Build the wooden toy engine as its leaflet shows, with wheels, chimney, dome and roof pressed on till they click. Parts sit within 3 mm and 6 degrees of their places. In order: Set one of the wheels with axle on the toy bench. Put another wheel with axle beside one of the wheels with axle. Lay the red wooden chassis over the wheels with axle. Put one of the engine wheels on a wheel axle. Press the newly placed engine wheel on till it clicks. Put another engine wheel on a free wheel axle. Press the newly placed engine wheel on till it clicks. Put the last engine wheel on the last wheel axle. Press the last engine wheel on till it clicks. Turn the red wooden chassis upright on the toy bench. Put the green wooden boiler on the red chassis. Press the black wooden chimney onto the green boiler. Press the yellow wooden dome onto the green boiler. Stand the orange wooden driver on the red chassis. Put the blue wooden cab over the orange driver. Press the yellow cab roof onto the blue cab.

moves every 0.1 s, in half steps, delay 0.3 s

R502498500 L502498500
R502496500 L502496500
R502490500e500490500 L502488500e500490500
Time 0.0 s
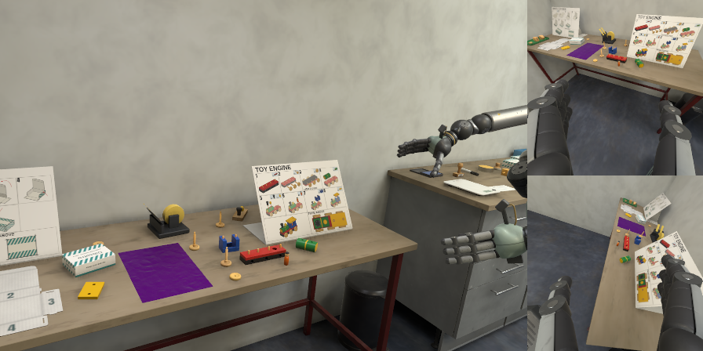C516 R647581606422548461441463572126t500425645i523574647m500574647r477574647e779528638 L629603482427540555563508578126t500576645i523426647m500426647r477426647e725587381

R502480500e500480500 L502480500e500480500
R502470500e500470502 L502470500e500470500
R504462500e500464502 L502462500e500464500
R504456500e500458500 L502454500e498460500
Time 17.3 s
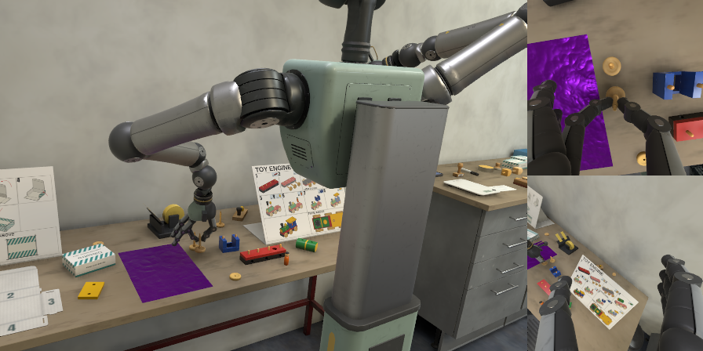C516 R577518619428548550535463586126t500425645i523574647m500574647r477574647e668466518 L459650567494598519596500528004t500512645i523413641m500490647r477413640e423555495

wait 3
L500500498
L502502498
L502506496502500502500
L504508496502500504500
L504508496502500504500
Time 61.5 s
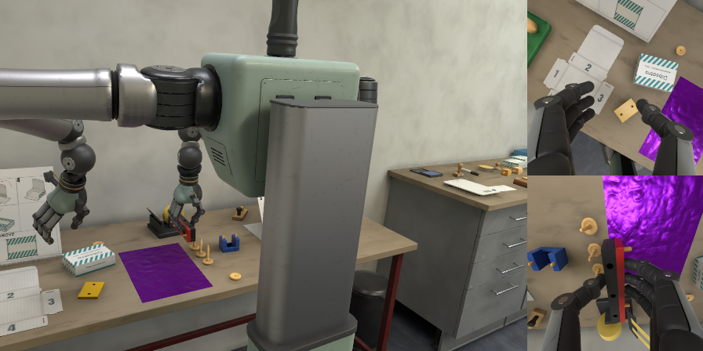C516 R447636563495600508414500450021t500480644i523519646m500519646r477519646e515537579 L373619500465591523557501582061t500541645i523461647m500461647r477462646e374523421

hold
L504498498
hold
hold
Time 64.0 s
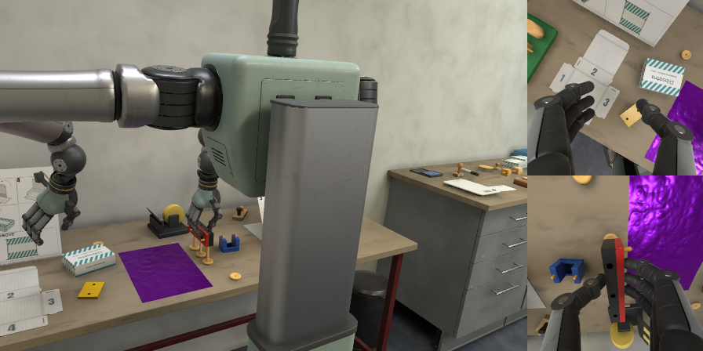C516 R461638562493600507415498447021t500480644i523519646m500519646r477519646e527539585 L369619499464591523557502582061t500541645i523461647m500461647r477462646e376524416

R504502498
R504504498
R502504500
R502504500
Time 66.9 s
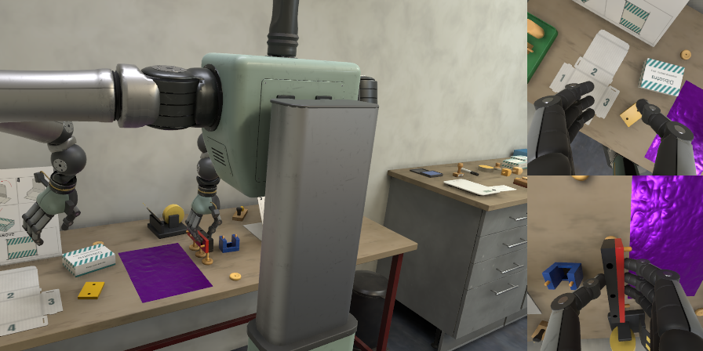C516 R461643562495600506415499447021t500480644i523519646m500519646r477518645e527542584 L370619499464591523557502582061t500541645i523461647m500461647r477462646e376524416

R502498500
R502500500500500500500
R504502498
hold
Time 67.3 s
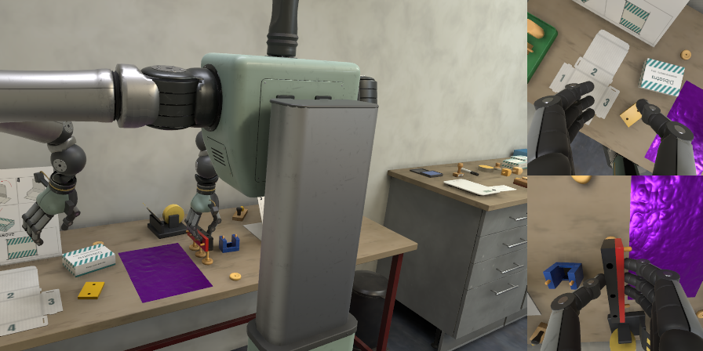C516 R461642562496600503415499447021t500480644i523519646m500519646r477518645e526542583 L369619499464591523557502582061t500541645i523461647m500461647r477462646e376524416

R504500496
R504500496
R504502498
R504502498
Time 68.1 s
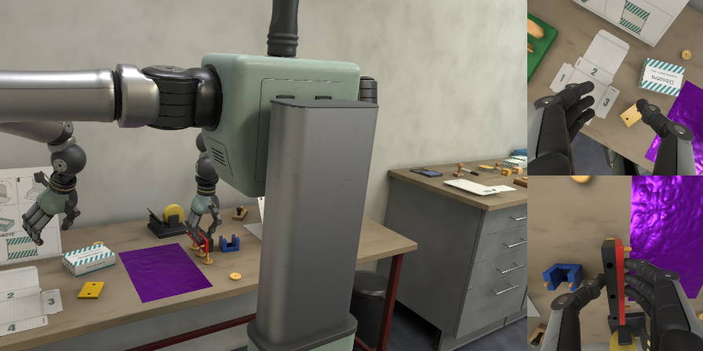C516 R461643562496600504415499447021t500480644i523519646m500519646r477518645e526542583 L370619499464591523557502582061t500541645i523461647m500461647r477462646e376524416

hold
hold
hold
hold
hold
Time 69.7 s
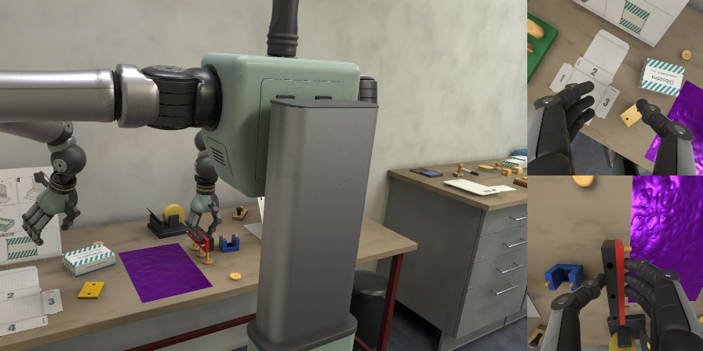C516 R462643562498600502416499446021t500480644i523519646m500519646r477518645e526542583 L370619499464591523557502582061t500541645i523461647m500461647r477462646e376524416

R502500500
R502502500
R502502498
R502498498
hold
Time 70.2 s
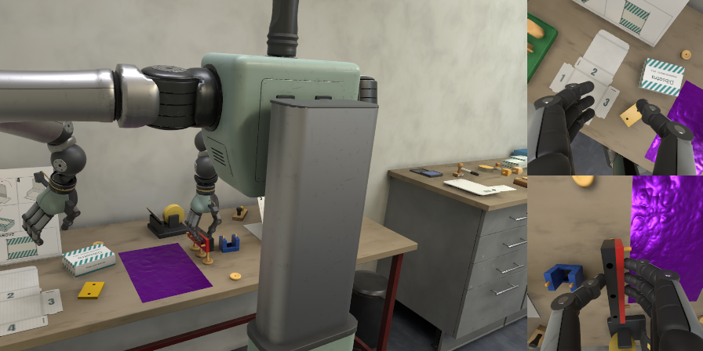C516 R462643562498600502416499446021t500480644i523519646m500519646r477519645e525542583 L370619499464591523557502582061t500541645i523461647m500461647r477462646e376524416

hold
hold
hold
hold
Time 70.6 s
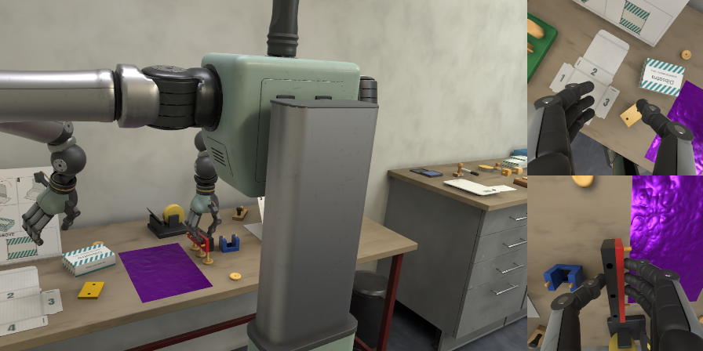C516 R461643562498600502416499446021t500480644i523519646m500519646r477519645e525542583 L369619499464591523557502582061t500541645i523461647m500461647r477462646e376524416

hold
R504496498502502502500
hold
R504500498504500502500
R502502498504500502500
R502502498502500502500
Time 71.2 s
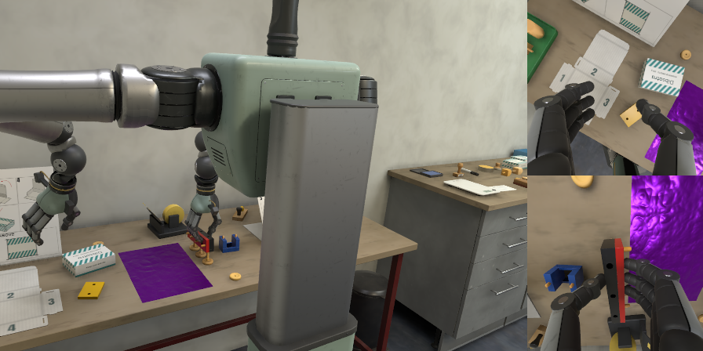C516 R462643561498600502415499447021t500480644i523519646m500519646r477519645e526542583 L369619499464591523557502582061t500541645i523461647m500461647r477462646e376524416

R504500498502500502500
R504502498504500502500
R504504498504500502500
R504504496504500502500
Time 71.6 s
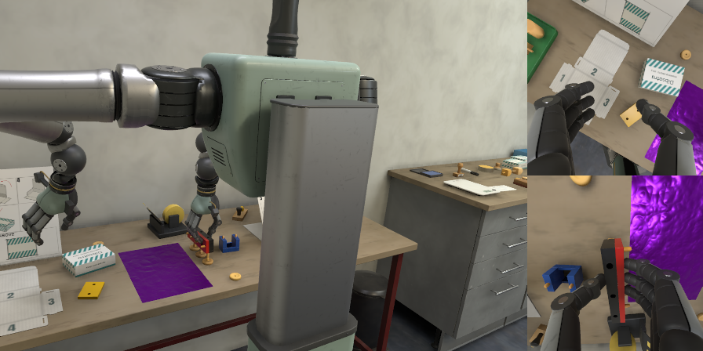C516 R462644561496600504415499447021t500480644i523519646m500519646r477519645e526543583 L369619499464591523557502582061t500541645i523461647m500461647r477462646e376524416

R504506498
R502508498502500502500
R502506498502500502500
R502506500
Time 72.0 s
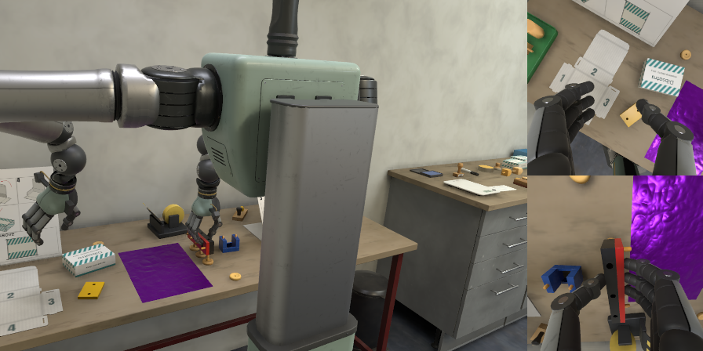C516 R462645561495600506415499447021t500480644i523519646m500519646r477519645e527543583 L370619499464591523557502582061t500541645i523461647m500461647r477462646e376524416

R502506500
R504508498
R504508498
R504508500
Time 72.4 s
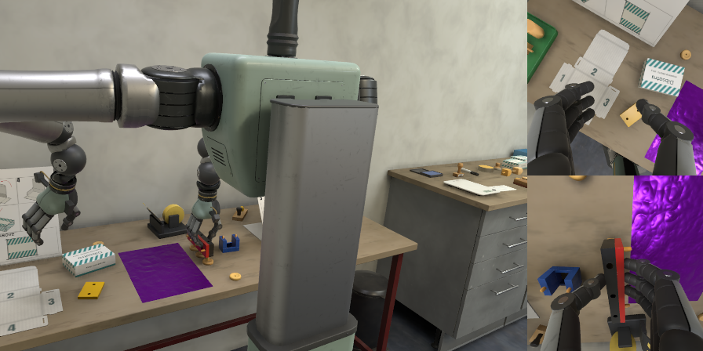C516 R462647561494600507415499447021t500480644i523519646m500519646r477519645e527545583 L370619499464591523557502582061t500541645i523461647m500461647r477462646e376524416

R502508500
R502506498
R502506498
R502506498
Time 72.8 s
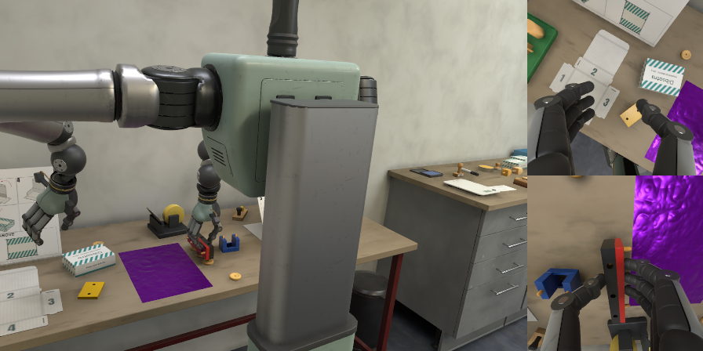C516 R462649561494600507415499447021t500480644i523519646m500519646r477519645e527546582 L370619499464591523557502582061t500541645i523461647m500461647r477462646e376524416

R502506498
R502504500
R502504500
R502504498
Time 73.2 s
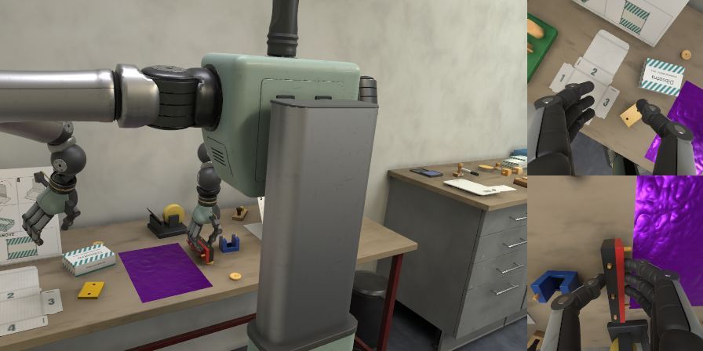C516 R462651561494600507415499447021t500480644i523519646m500519646r477519645e526547582 L369619499464591523557502582061t500541645i523461647m500461647r477462646e376524416

R502502498
R502502498
hold
hold
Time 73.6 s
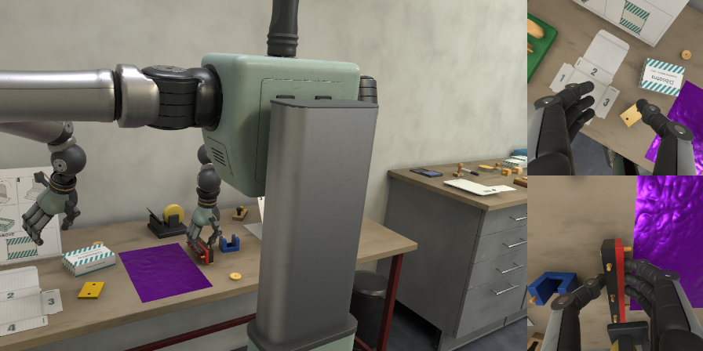C516 R462653561494600507415499447021t500480644i523519646m500519646r477519645e526548582 L369619499464591523557502582061t500541645i523461647m500461647r477462646e376524416

R504500500t500515495i500490496m500493498r500492497
Rt500505499i500496499m500497500r500497500
Rt500499500i500501500m500501500r500501500
hold
Rt500499500i500501500m500501500r500501500
Rm500501500r500501500
Rt500497500i500503500m500503500r500503500
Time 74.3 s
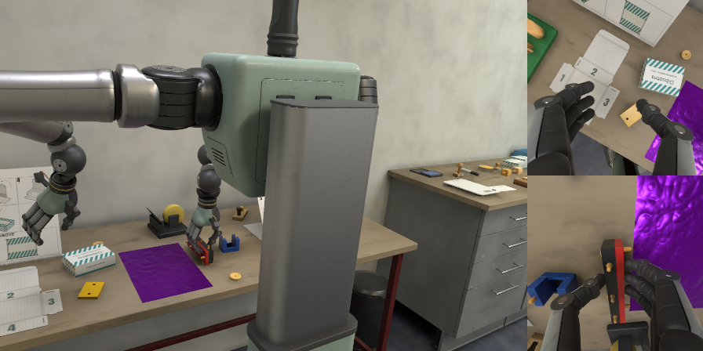C516 R462653561494600507415499447025t500478645i523521646m500520646r477520646e526548582 L369619499464591523557502582061t500541645i523461647m500461647r477462646e376524416

Rt500492500i500508500m500507500r500508500
Rt500491500i500508500m500508500r500508500
R502498498
hold
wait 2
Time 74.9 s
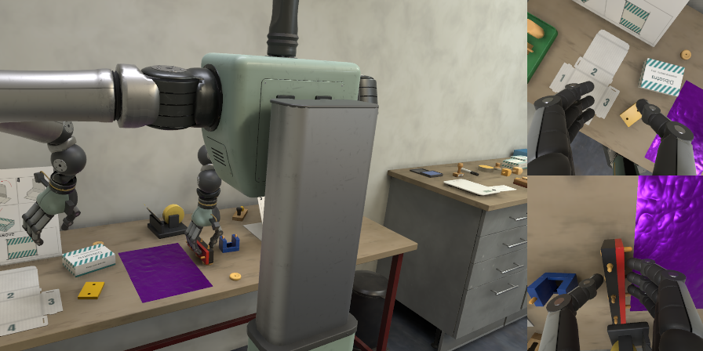C516 R462653561494600507415499447037t500472645i523527646m500526646r477527646e526548581 L370619499464591523557502582061t500541645i523461647m500461647r477462646e376524416

hold
Lt500502501i500496501m500498501r500496501
Lt500510503i500485501m500489502r500483501
Lt500523503i500459496m500477502r500463499
Lt500527501i500449488m500471500r500445485
Lt500524498i500460486m500476497r500461487
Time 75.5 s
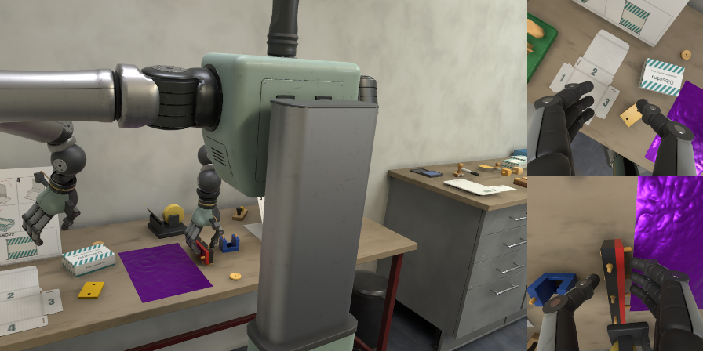C516 R462653561494600507415499447044t500468645i523529646m500530646r477529646e526548581 L369619499464591523557502582064t500542645i523459647m500460647r477459647e376524416

Li500477487m500486497r500480489
Lt500509497i500487490r500489491
Lt500505498r500492493
Lt500503499
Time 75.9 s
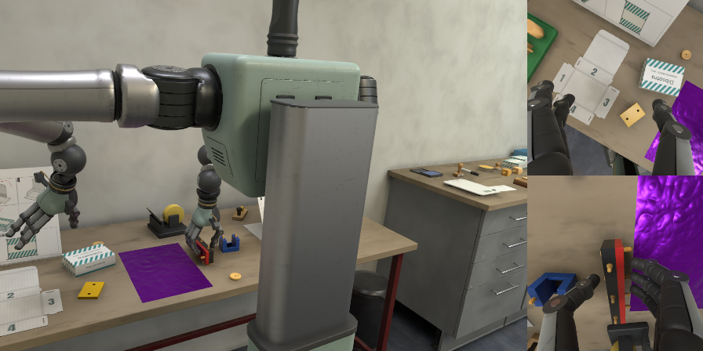C516 R462653561494600507415499447044t500468645i523529646m500530646r477529646e526548581 L369619499464591523557502582122t500569647i523407637m500430647r477407637e376524416

R502496498 L508496501t500497500m500504500
R502490498 L518492504t500493500m500508500
R504478500 L539488510t500490500m500510500
R508464503 L564488518500498498500t500490500m500510500
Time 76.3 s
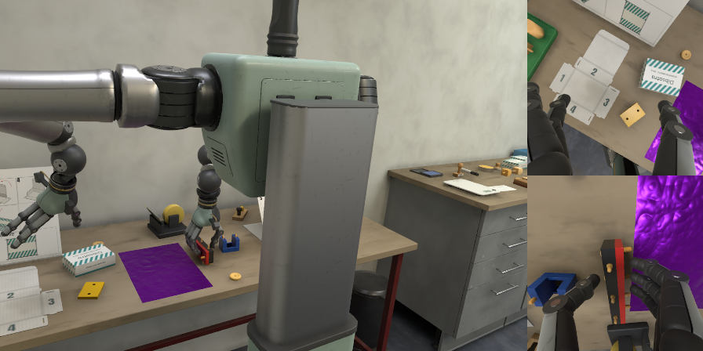C516 R462653561494600507415499447044t500468645i523529646m500530646r477529646e526548581 L370619499464591523557502582126t500575645i523398630m500426646r477399630e376524416

R517452508 L588492525499496494500t500491500m500510500
R535442516502500500500 L607496531497494490500t500493500m500510500
R554440523504500498500e542456526 L617502534495490489500t500494499m500511500r500499500e484484657
R575442534508500499500e555438530 L619508534495490487500t500494499m500511500e499476673
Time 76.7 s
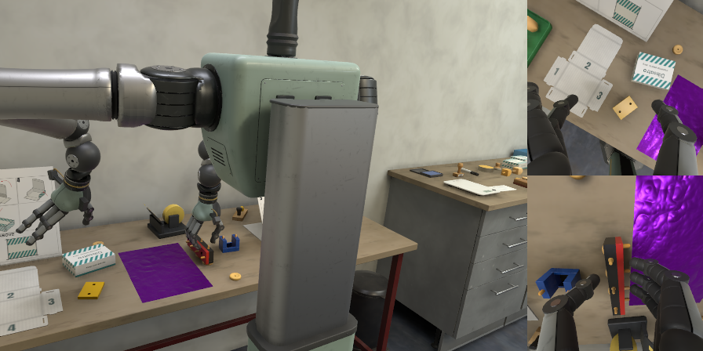C516 R463647561494600507415499447044t500468645i523529646m500530646r477529646e527546583 L380617502465591523556501583107t500564646i523398629m500439647r477398629e373523423

R593450539510502499500e564432526 L619512534495490487500t500493499m500511497e521478671
R602458542510502497500e580446522 L619514532495488485500t500492500m500511493e541476671
R606466545512500497500e591464515 L619518532495488485500t500492500m500511489e555486656
R608472547514500497500e598474510 L617520532495488485500t500491499m500510487e565500639
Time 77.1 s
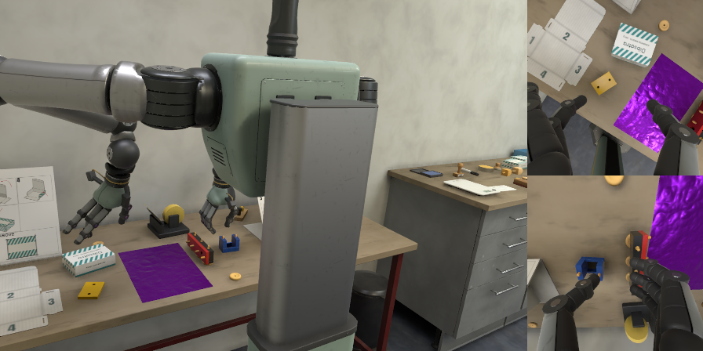C516 R476635568494599512415501447044t500468645i523530646m500530646r477529646e537536588 L405619509472594518551499586086t500556645i523398629m500452647r477397629e370520455

R610476547514500497500e604478502 L619524532495488485500t500491495m500504493e576500628
R608478547512500497500e607480495 L615524532495490487500t500491492m500503495e577506610
R606480547512500497500e612482487 L613526531495490487500t500491489e575526590
R606482545512500497500e615488475 L611530531495490487500t500495493e569538573
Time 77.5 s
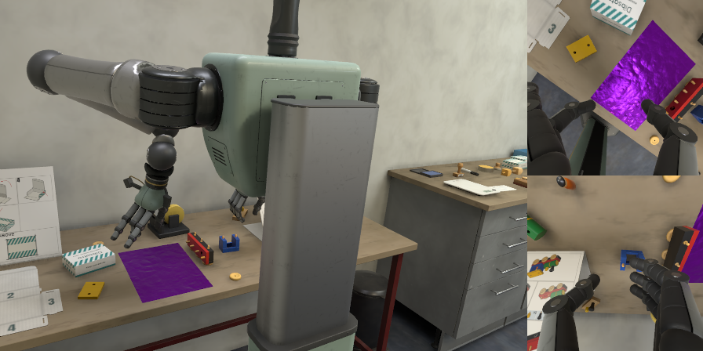C516 R499628578495598522415508448044t500468645i523529646m500530646r477529646e557526592 L430623516480597512542497591062t500547645i523398629m500467634r477397629e381517490

R608482547514502497500e622490464 L613534531495490485500t500497494e570546563
R608484547514502497500e626500450 L612538529493488485500t500498496e571548553
R606484545512500497500e627508436 L606542529493488487500t500497496
R606486545512500497500e620510422 L600548528495490489500t500499501m500503499r500501501
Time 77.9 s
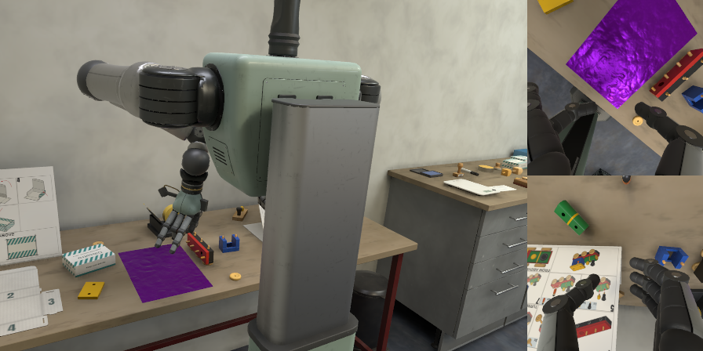C516 R523623589497595531415513449044t500468645i523529646m500530646r477529646e583522589 L455630524488599507535497594050t500536634i523398629m500469631r477397629e399521512

R602486544510500497500e607506416 L592552523497492490500t500498502i500504503m500507498r500503503
R587488537508500499500e586502422 L575554517497494492500t500499499i500499500m500499500r500500499
R564490526 L555550514499496494500m500497501r500499499
R541494516 L533542509e530544501
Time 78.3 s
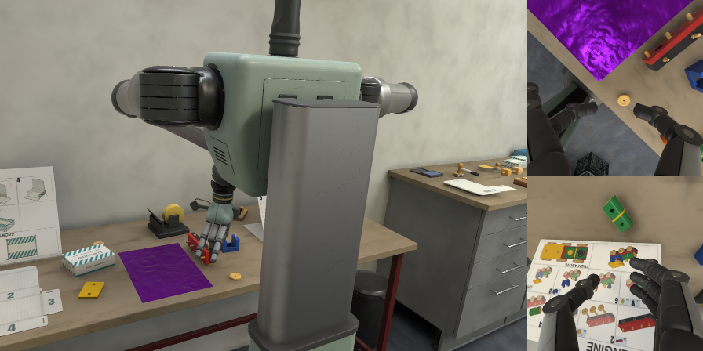C516 R547621601498592540415520451044t500468645i523529646m500530646r477529646e612523575 L479640531496600501527500596046t500534631i523398629m500470630r477398629e416532523

R521496510 L518532506r500497497e515540495
R506496503 L506520501
L502508498
Lr500497497
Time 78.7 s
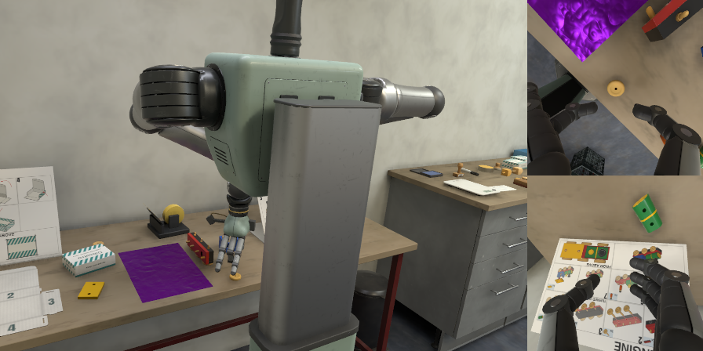C516 R560619606498591542415521451044t500468645i523529646m500530646r477529646e626524561 L490651534499600500524500597046t500533629i523397629m500469631r477399631e426543525

Lr500498498
hold
Lr500496497
hold
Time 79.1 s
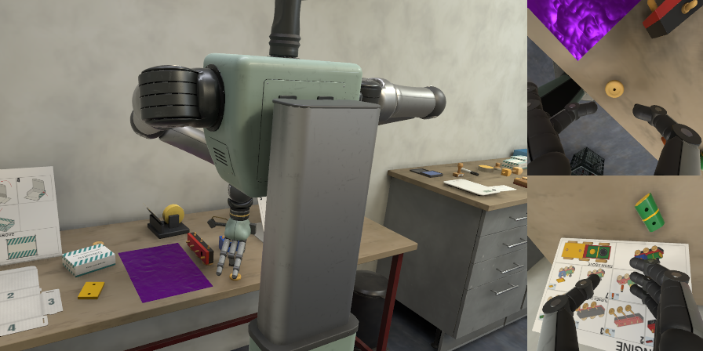C516 R560619607498591542415521451044t500468645i523529646m500530646r477529646e627524560 L491653534500600500524500597046t500533629i523397629m500469631r477400631e427546525

Lr500498498
hold
hold
hold
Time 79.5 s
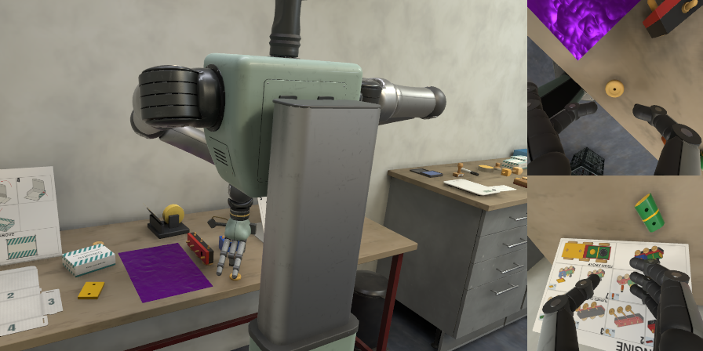C516 R560619607498591542415521452044t500468645i523529646m500530646r477529646e627524560 L491653534500600500524500597046t500533629i523397629m500469631r477398629e427546525

hold
R496498498 L496500498
hold
L496500496
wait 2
L500504498
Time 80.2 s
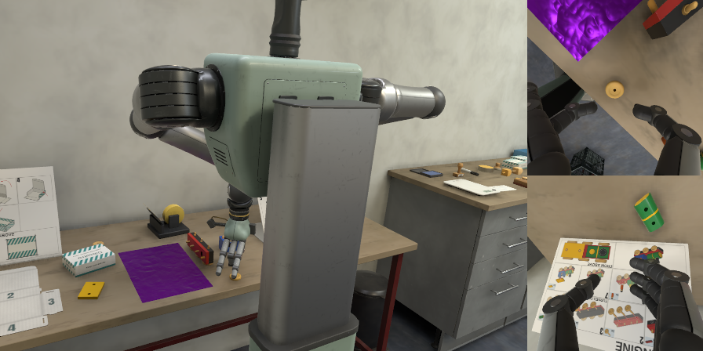C516 R559619607498591542415521452044t500468645i523529646m500530646r477529646e627524560 L491653534500600500524500597046t500533629i523397629m500469631r477398629e426546525

L500510498
L498520496
L498528496
L498536496
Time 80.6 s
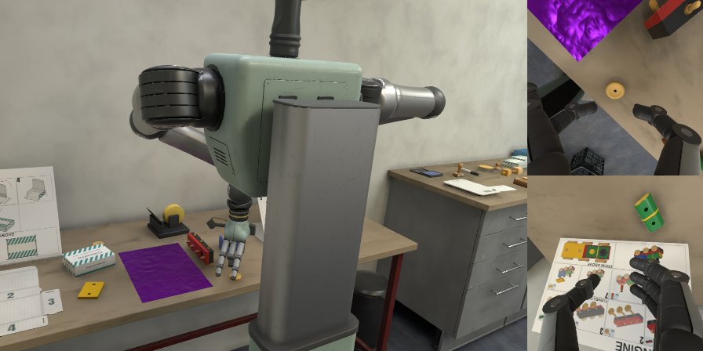C516 R560619607498591542415521452044t500468645i523529646m500530646r477529646e627524560 L491654534500600500524500597046t500533629i523397629m500469631r477398629e426547525

L498538496
L498534498
L498526496
L498514498
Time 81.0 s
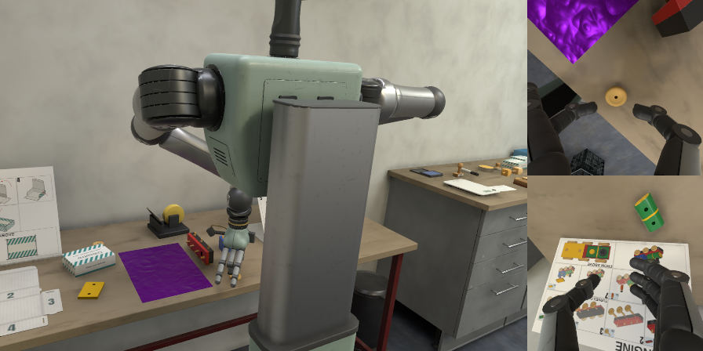C516 R560619607498591542415521452044t500468645i523529646m500530646r477529646e627524560 L490661534500600500524500597046t500533629i523397629m500469631r477398629e427550524

L500506498
hold
hold
hold
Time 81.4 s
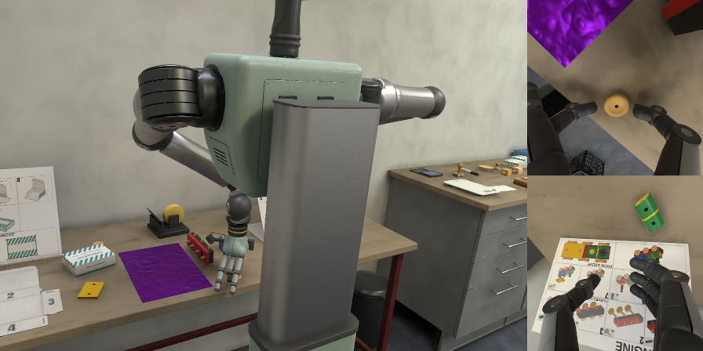C516 R560619607498591542415521452044t500468645i523529646m500530646r477529646e627524560 L490666534500600500524500597046t500533629i523397629m500469631r477398629e428554523

L498500498
L498502498
L498504498
L500504498
L500504496
L498504496
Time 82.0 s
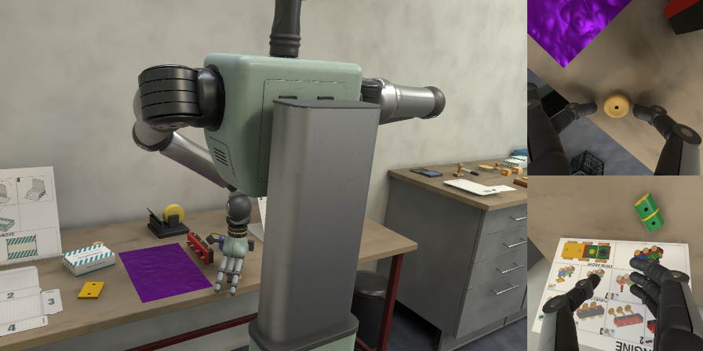C516 R560619607498591542415521452044t500468645i523529646m500530646r477529646e627524560 L490666534500600500524500597046t500533629i523397629m500469631r477398629e429554523

L498504498
L498504498500498500500
L498498498500500500500
hold
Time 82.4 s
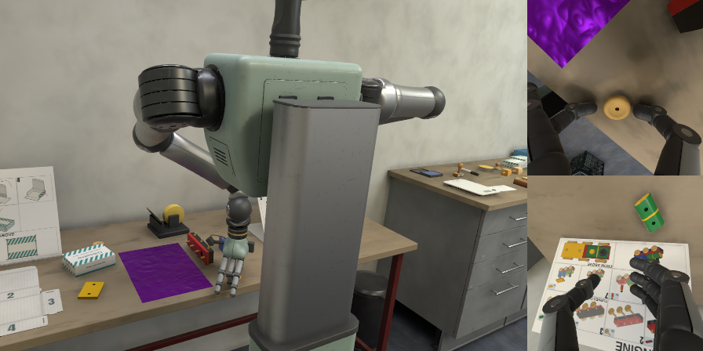C516 R560619607498591542415521452044t500468645i523529646m500530646r477529646e627524560 L490667533500600500524500597046t500533629i523397629m500469630r477398629e429555522

hold
hold
hold
hold
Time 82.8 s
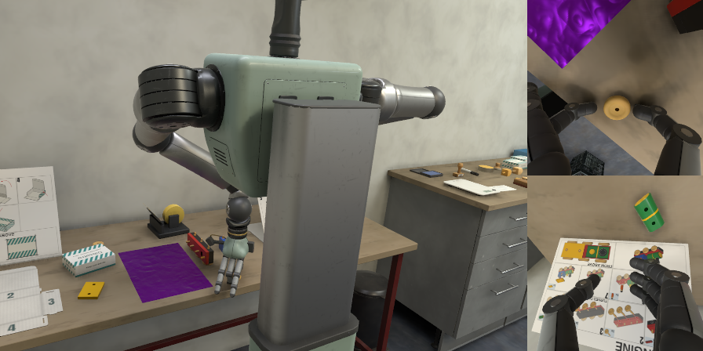C516 R559619607498591542415521452044t500468645i523529646m500530646r477529646e627524560 L490667533500600500524500597047t500533629i523397629m500468630r477398629e429555522

Lt500499500m500502500
Lt500496500m500506500
Lt500492500m500509500
Lt500489500m500511500
Lt500499500m500501500
Lt500498499i500503502m500503498r500502502
Lt500496497i500506505m500509495r500506505
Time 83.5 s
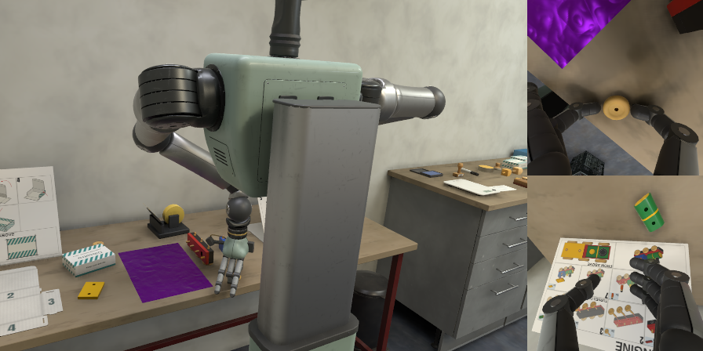C516 R560619607498591542415521452044t500468645i523529646m500530646r477529646e627524560 L490667533500600500524500597036t500528629i523397629m500475630r477398629e429555522

Lt500493496i500506505m500512494
Li500506505m500510496r500506505
Lt500492497i500506505m500511496r500506505
Li500506505r500507505
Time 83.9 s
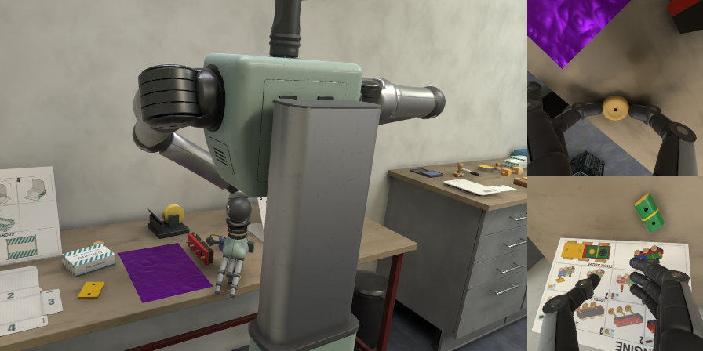C516 R560619607498591542415521452044t500468645i523529646m500530646r477529646e627524560 L490667533500600500524500597032t500526629i523401632m500477629r477401632e429555522

Lt500493498i500507505r500506504
Lr500504503
L500498500500500498500r500505503
L500494500
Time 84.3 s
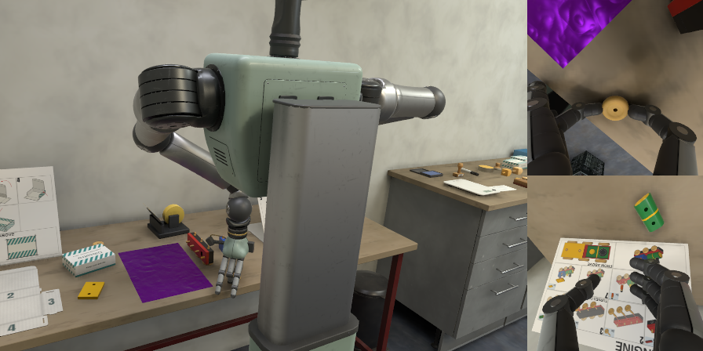C516 R560619607498591542415521452044t500468645i523529646m500530646r477529646e627524560 L490667533500600500524500597031t500526628i523404635m500477629r477409638e429555522

L498484502i500507505r500502501
L494468503502504500500r500502501
L487450509502512500500i500507504r500502501
L476436522500524500500i500506504r500503501
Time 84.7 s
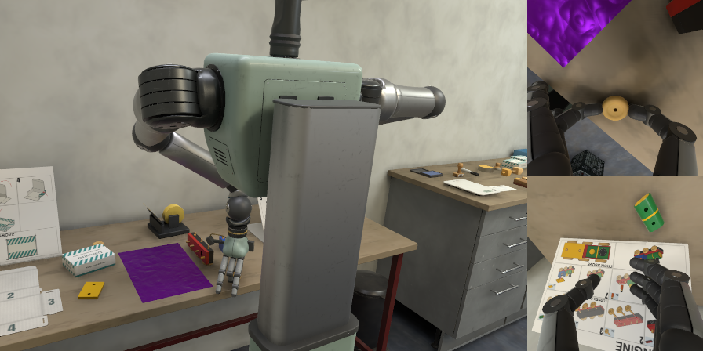C516 R560619607498591542415521452044t500468645i523529646m500530646r477529646e627524560 L490666533500600499524501597031t500526628i523406636m500477629r477414642e429555522

L462432536500536500500
L446438553500548500500i500505502r500503501
L435448564500556500500i500501500r500504502
L429462571500558500500i500501500r500504502
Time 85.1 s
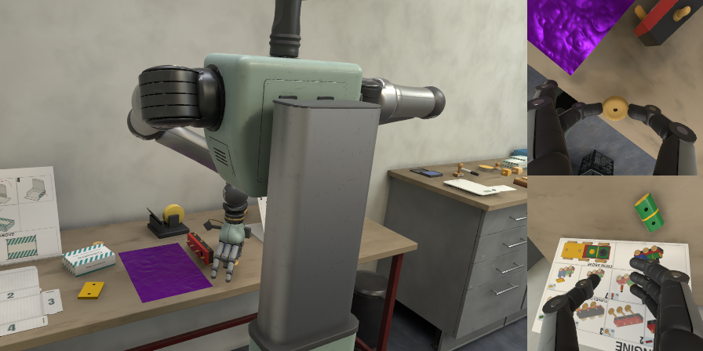C516 R560619607498591542415521452044t500468645i523529646m500530646r477529646e627524560 L486655538500600500537500593031t500526628i523414642m500477629r477417643e425547524

L431476569500554500500i500503501
L438488562500546500500
L449496551502536500500i500504502
L462502534502522500500
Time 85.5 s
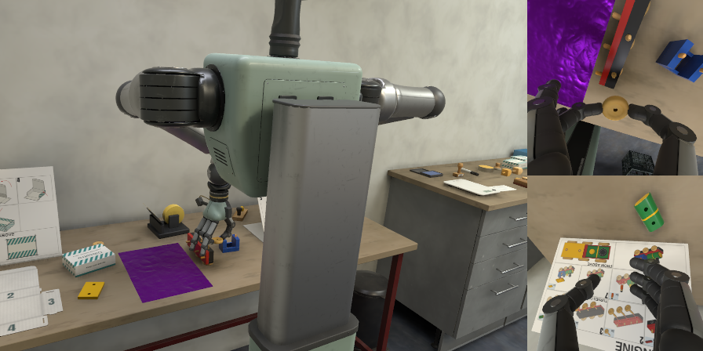C516 R559619607498591542415521452044t500468645i523529646m500530646r477529646e627524560 L472645552500600500571500570031t500526628i523417643m500477629r477421645e418533524

L474506523502512500500
L485506511
L494504503
L498502500500500500500
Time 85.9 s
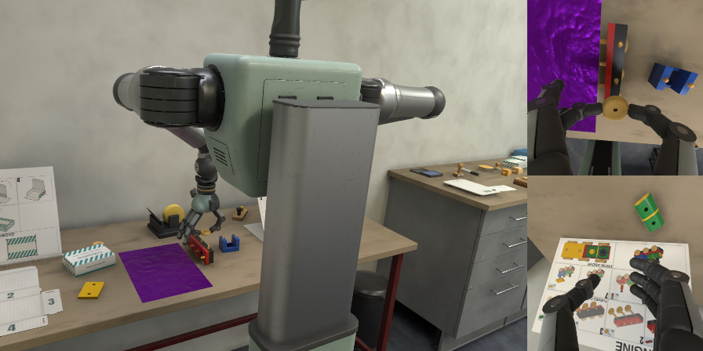C516 R560619607498591542415521452044t500468645i523529646m500530646r477529646e627524560 L462645563500600500585500552031t500526628i523422645m500477629r477422645e416528524

hold
hold
hold
hold
